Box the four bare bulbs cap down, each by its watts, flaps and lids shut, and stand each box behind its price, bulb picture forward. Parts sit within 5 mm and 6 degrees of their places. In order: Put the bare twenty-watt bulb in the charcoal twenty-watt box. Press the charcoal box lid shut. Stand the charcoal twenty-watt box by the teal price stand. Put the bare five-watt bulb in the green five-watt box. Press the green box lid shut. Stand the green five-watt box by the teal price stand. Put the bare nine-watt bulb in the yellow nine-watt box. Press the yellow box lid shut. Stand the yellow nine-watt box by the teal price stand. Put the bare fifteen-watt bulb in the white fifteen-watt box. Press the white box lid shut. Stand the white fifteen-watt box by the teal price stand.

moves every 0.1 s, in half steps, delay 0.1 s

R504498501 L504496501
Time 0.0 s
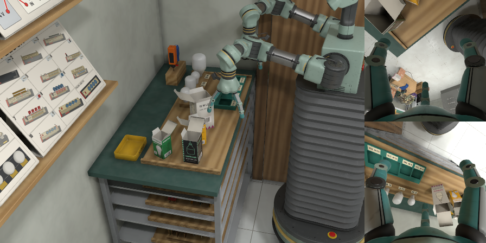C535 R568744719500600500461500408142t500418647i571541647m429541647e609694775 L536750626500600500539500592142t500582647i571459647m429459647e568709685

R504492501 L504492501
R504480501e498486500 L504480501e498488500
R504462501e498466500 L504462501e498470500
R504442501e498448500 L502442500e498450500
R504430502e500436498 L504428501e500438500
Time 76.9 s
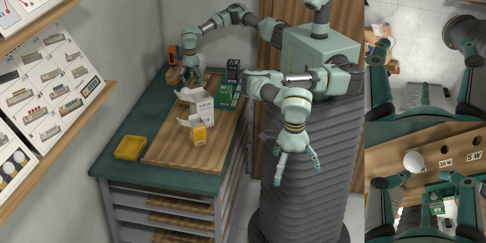C535 R495776738501600500589499547067t500458647i536521646m464521646e557700766 L573726499500600500464500593142t500582647i571459647m429459647e554686563

hold
R496500498
hold
hold
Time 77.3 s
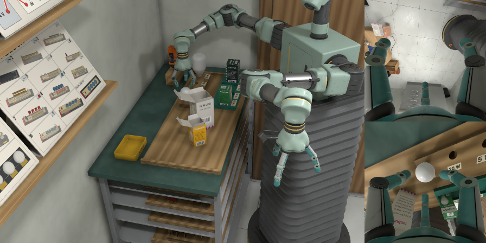C535 R488779736501600500592499538068t500458647i536521646m464521646e551699762 L573726499500600500464500593142t500582647i571459647m429459647e554685563

hold
R502512498t500503500i497498500m503499500e495514495
R502528500t500506499i493496499m507496499
R504546501t500502500i498499500m502499500
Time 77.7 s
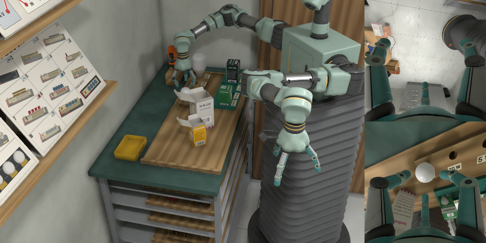C535 R487779736500600500592500539067t500458647i536521646m464521646e550699761 L573726499500600500464500593142t500582647i571459647m429459647e554686563

R504552501502500502500i501500500
R502550500
R504544499t500499500
R504528499
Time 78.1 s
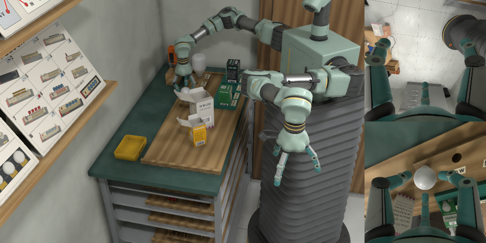C535 R487787736500600501592500539062t500461647i534519646m467519646e549702760 L573726499500600500464500593142t500582647i571459647m429459647e555686563

hold
hold
Rt500504500i497498500m503498500
Rt500505500i496498500m504498500
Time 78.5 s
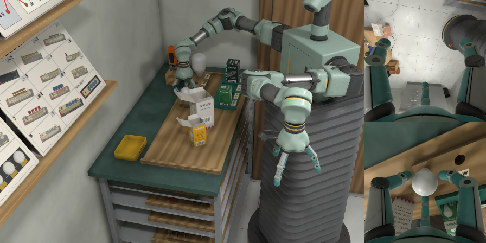C535 R488791736500600501592500539063t500460646i534520646m466519646e548703760 L573726499500600500464500593142t500582647i571459647m429459647e555686563

Rt500505500
Rt500505500i496498500m504498500
Rt500505500i496498500
Rt500502500m504498500
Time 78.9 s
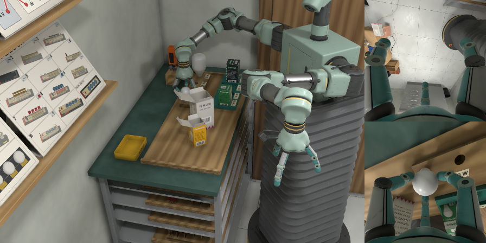C535 R488791736499600501592500539053t500466647i531518646m470517646e548703760 L573726499500600500464500593142t500582647i571459647m429459647e555686563

Rt500502499i497498499m503498499
Rt500506498i493496498m507495498
Rt500509497i489494496m511493496
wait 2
R502464498m510494497
R502430498
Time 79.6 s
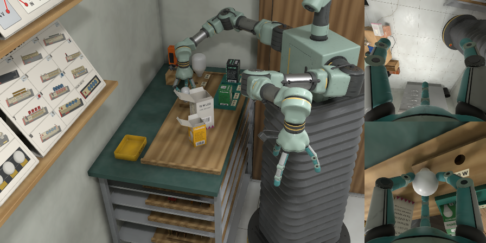C535 R488791736500600501592500539050t500468646i529517646m472516646e548703760 L573726499500600500464500593142t500582647i571459647m429459647e555686563

R502384496i490494497
R505354493
R506334481
R508330467
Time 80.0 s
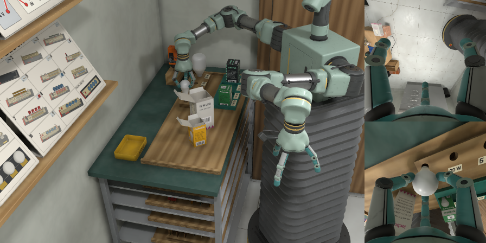C535 R487777736499600501592501539050t500468646i529517646m472516646e552701762 L573726499500600500464500593142t500582647i571459647m429459647e555686563

R511336441
R516350417e471452476
R522376386500502498500e458444464
R527406362e445448453
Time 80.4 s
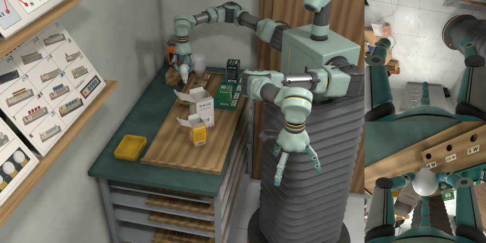C535 R489752728499600500592501539050t500468646i529516646m472516646e552695762 L573726499500600500464500593142t500582647i571459647m429459647e555686563

R530436345e439452444
R531458335500502498500
R532472331
R532478329498502500500
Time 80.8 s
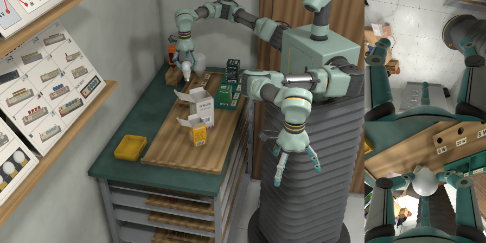C535 R492739706499600501593500538050t500468646i529516646m472516646e543687754 L573726499500600500464500593142t500582647i571459647m429459647e555686563

R534480327498502500500
R534484329498502500500
R533502335498502500500
R532524345
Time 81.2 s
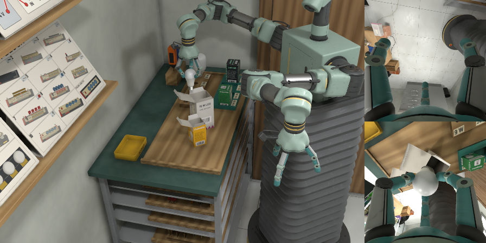C535 R497736678500600501593500537050t500468646i529516646m472516646e531683740 L573726499500600500464500593142t500582647i571459647m429459647e554686563

R526556370498502500500
R521582400
R514594437
R510590465
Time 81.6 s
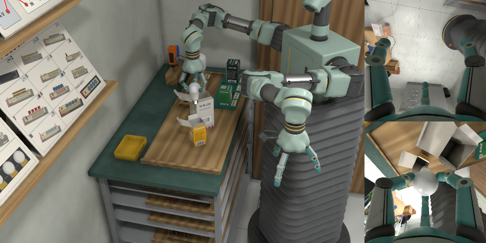C535 R501743656500600501594500535050t500468646i529516646m472516646e521685723 L573726498500600500464500593142t500582647i571459647m429459647e554686563

R506562487
hold
hold
hold
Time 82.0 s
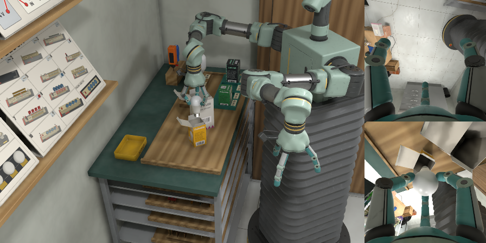C535 R501755652500600500594500535050t500468646i529516646m472516646e518692720 L573726499500600500464500593142t500582647i571459647m429459647e555686563

hold
R501522496
R501548496500498500500
R501580496500496500500
